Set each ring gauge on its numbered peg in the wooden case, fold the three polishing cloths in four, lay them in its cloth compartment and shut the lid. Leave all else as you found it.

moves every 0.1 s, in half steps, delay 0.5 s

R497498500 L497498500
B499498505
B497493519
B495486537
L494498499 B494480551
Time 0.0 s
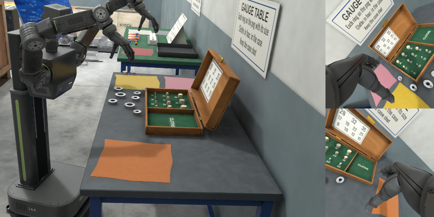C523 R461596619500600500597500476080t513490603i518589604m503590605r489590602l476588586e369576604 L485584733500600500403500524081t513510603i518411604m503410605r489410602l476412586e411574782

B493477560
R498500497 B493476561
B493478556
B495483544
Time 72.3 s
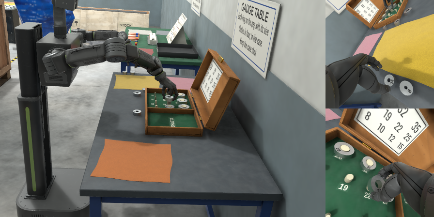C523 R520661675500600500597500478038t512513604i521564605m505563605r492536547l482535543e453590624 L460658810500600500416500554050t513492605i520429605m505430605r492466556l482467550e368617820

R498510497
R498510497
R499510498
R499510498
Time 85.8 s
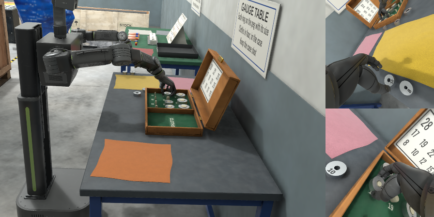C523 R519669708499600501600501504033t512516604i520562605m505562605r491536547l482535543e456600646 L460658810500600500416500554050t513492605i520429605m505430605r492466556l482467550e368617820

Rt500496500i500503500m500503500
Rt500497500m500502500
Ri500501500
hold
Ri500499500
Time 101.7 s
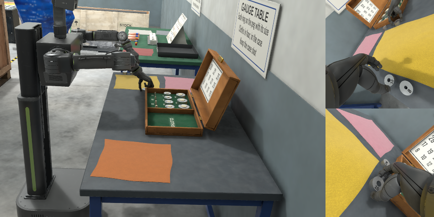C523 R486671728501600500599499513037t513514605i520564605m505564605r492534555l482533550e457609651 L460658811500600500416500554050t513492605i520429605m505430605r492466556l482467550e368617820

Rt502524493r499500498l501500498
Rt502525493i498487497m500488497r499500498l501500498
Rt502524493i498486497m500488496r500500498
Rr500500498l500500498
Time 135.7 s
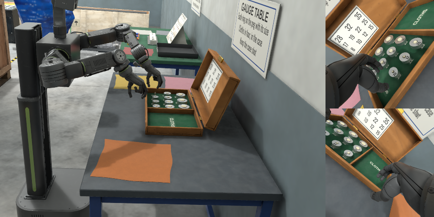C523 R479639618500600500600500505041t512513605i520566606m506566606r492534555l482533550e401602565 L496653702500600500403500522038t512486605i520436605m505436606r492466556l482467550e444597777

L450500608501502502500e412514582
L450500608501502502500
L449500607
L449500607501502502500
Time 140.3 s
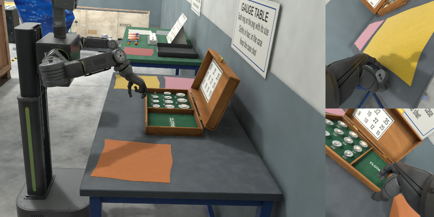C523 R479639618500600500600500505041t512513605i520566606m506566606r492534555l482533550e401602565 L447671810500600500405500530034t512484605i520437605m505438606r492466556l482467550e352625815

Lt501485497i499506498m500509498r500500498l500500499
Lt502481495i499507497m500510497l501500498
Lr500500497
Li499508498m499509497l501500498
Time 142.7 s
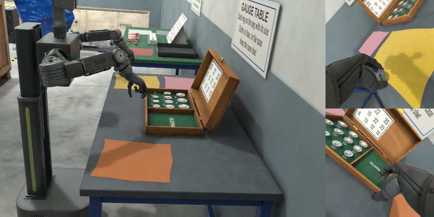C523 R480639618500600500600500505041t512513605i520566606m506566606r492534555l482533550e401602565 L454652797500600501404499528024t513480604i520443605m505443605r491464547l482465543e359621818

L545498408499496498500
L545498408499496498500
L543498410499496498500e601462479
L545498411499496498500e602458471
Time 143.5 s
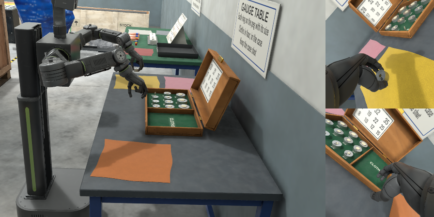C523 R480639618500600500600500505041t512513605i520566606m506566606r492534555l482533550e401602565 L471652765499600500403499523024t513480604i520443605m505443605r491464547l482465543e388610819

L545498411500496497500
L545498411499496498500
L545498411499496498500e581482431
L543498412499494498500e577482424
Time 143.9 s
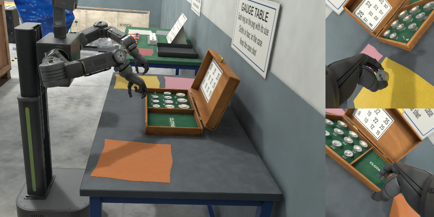C523 R480639618500600500600500505041t512513605i520566606m506566606r492534555l482533550e401602565 L479652749500600500402500520024t513480604i520443605m505443605r491464547l482465543e406603814

L543498412
L545498411499494498500
L544502414
L537522427499496498500
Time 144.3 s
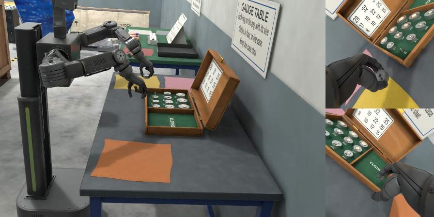C523 R480639618500600500600500505041t512513605i520566606m506566606r492534555l482533550e401602565 L487652733500600501402500518024t512480604i520443605m505443605r491464547l482465543e422599803

L529542444
L518546465
L509538483e517516474
L502522496
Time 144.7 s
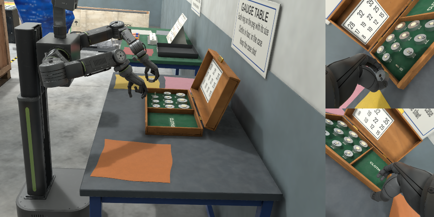C523 R480639618500600500600500505041t512513605i520566606m506566606r492534555l482533550e401602565 L495652717500600500401500515024t512480604i520443605m505443605r491464547l482465543e435596790

hold
hold
hold
hold
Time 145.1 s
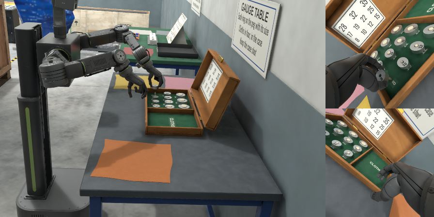C523 R480639618500600500600500505041t512513605i520566606m506566606r492534555l482533550e401602565 L500659708500600500401500513024t512480604i520443605m505443605r491464547l482465543e443600779

hold
hold
L498498504
hold
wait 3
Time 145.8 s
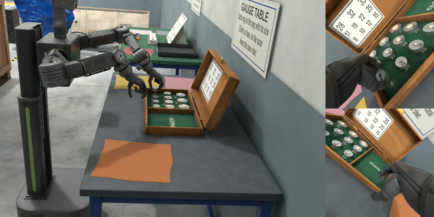C523 R480639618500600500600500505041t512513605i520566606m506566606r492534555l482533550e401602565 L501661707500600500401500513024t512480604i520443605m505443605r491464547l482465543e444600777

L500502503
L500504503
L501506502t500477493m500513494
L500508503
L500508503
L498510501
L498510501
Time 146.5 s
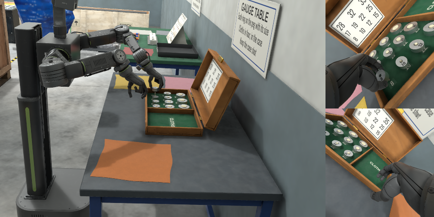C523 R480639618500600500600500505041t512513605i520566606m506566606r492534555l482533550e401602565 L501661707500600500401500513024t512480604i520443605m505443605r491464547l482465543e444600778

L498510501
L497510502t503476493
L497510502
L497512502
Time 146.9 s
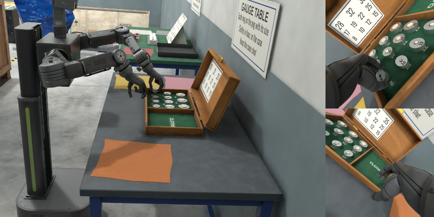C523 R480639618500600500600500505041t512513605i520566606m506566606r492534555l482533550e401602565 L501663708500600500401500513024t511481604i520443605m505444605r491464547l482465543e444601777

L497512502
L497512502
L497510502
L500508503
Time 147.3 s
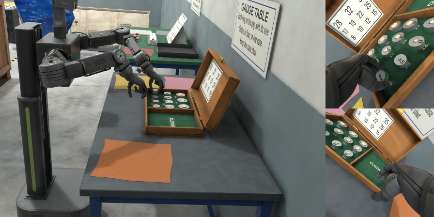C523 R480639618500600500600500505041t512513605i520566606m506566606r492534555l482533550e401602565 L501665707500600500401500513024t511481604i520444605m505444605r491464547l482465543e444603777

hold
L497502502
L497500502
hold
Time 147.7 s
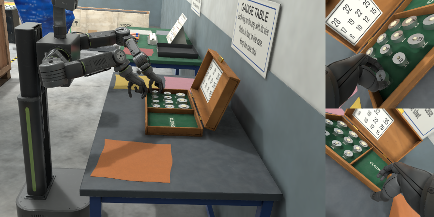C523 R480639618500600500600500505041t512513605i520566606m506566606r492534555l482533550e401602565 L501667707500600500401500513024t511481604i520443605m505444605r491464547l482465543e445604777

hold
Lt501487497i499505499m500506498
Lt500501500i500501500m500501500
Li500499500m500499500
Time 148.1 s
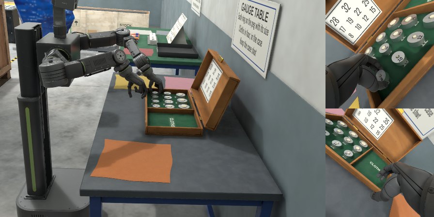C523 R479639618500600500600500505041t512513605i520566606m506566606r492534555l482533550e401602565 L501668708500600500401500513024t512481604i520444605m505444605r491464547l482465543e445605777

Lt500501500i500499500m500499500
Lt500501500i500498500m500498500
Lt500502500i500497500m500498500
Lt500504500i500495500m500495500r500502502l500502502
Lt500502500i500497500m500496500r500501503l500501502
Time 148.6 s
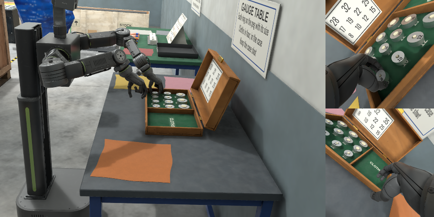C523 R480639618500600500600500505041t512513605i520566606m506566606r492534555l482533550e401602565 L501668708500600500401500513026t512481605i520443605m505443605r491464547l482465543e445605777

Lt501501500r500502506l501502505
Lt501499500r500500504l500500503
Lr500500502l500500502
Lr500500502l500500501
Ll500500501
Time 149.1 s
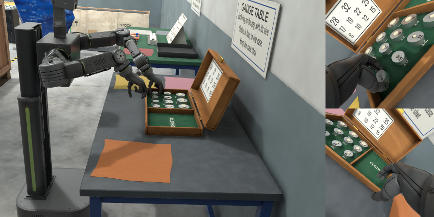C523 R480639618500600500600500505041t512513605i520566606m506566606r492534555l482533550e401602565 L501668708500600500401500513035t512485605i520438605m505438605r491465548l482466544e445605777

Ll500500501
Lr500500502l500500501
hold
R499500508 L498494501l501500501
R498502520 L498484501
R499506541 L498466501
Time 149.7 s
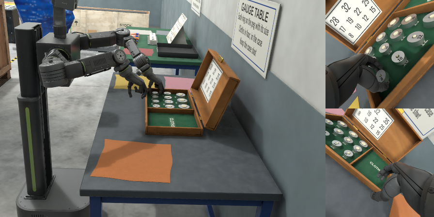C523 R480639618500600500600500505041t512513605i520566606m506566606r492534555l482533550e401602565 L501668708500600500401500513035t513485605i520437605m505437605r491466554l481466548e445605777

R501510568e547458524 L497446502l500501501
R501514591 L493434511
R501518604500498500500 L485432522500498500500e482460519
R502518608 L471444541500494500500
R502520608 L461466557500490500500
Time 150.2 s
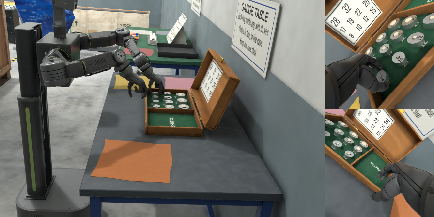C523 R480640619500600500600500505041t512513605i520566606m506566606r492534555l482533550e402602565 L501667708500600500401500513035t513485605i520437605m505437605r491466555l482466549e445604777

R500518610502498499500 L454484567501488502500
R500520610e582464578 L453496573501486502500
R502520608502496499500e578466586 L452498574501486502500
R502520608e576476590 L450500573500486500500
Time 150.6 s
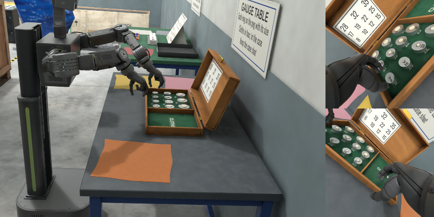C523 R481643637500600499600500505041t512513605i520566606m506566606r492534555l482533550e415591573 L499655711501600500401501512035t513485605i520437605m505437605r491466556l482467550e442598781

R502518608e572484594 L450500573501488502500
R502520608 L449498571500488503500
R502518606502498499500 L452498571500488503500
R502518603 L452500568501488502500
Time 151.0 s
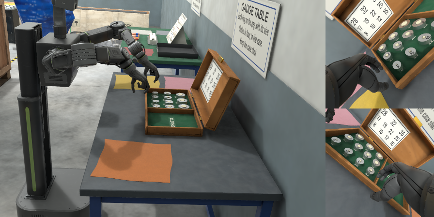C523 R481646654500600499600500506041t512513605i520566606m506566606r492534555l482533550e426586582 L493653721501600500400501505035t513485605i520437605m505437605r491466556l482467550e436597789

R501516588 L458500559501490502500e449506538
R501512566 L468500543501492502500
R500506538502498499500 L480498526500494500500
R498502517
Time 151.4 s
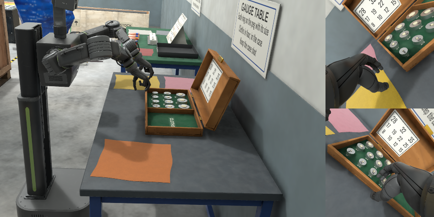C523 R482650673500600499600500507041t512513605i520566606m506566606r492534555l482533550e439582599 L484653734500600500400500498035t513485605i520437605m505437605r491466556l482467550e427598799

hold
hold
hold
hold
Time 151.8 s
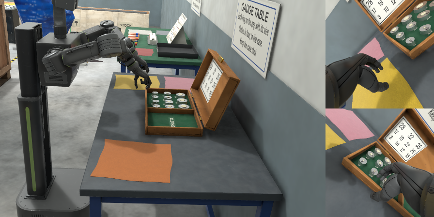C523 R482653688500600499600500508041t512513605i520566606m506566606r492534555l482533550e447583614 L478653744500600500400500492035t513485605i520437605m505437605r491466556l482467550e417599807

hold
L498498497
hold
hold
L498500497
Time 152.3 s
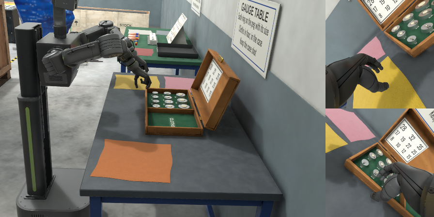C523 R482653689500600500600500509041t512513605i520566606m506566606r492534555l482533550e448583616 L477653745500600500400500491035t513485605i520437605m505437605r491466556l482467550e415599808

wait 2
B500501500
B499507500
B498518500
B496531499
R496498508498500501500 B494542499
B493550499
B493555499
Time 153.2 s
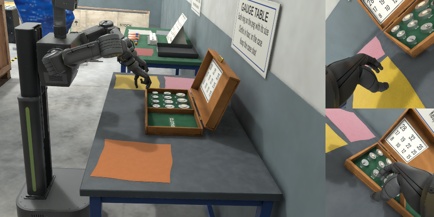C523 R482653689500600500600500509041t512513605i520566606m506566606r492534555l482533550e448583616 L477653744500600500400500491035t513485605i520437605m505437605r491466556l482467550e416599808

B493558498
B493557498
L499498498 B493552499
B494545500
